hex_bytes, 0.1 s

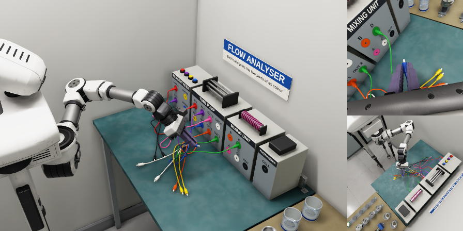R 72 863 1021, 67 71 -20, -29 0 -96, 10. Base. Camera 1028, 0 58 81, 100 0 0

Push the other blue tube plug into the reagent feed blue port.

7506EC77A88E7F278EFFF800800800
